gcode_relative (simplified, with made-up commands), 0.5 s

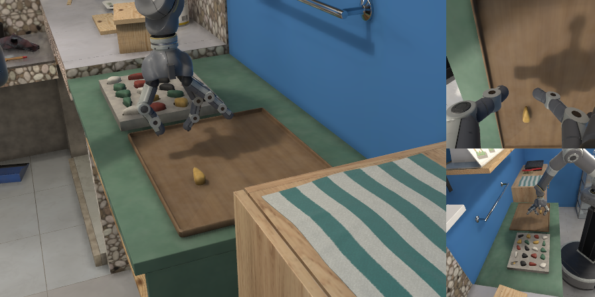R 380 -320 92, -7 -6 -100, 68 -73 0, 42, tips 0 -33 176, 30 125 157, 0 32 178, -30 125 157. Base. Camera -622 -1006 628, 78 44 -45, 46 -88 -5

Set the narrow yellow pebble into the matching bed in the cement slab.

G91 G1 X-67.7 Y-90.1 Z-24.2 A-0.9 B1.2 C-2.2 S42.0
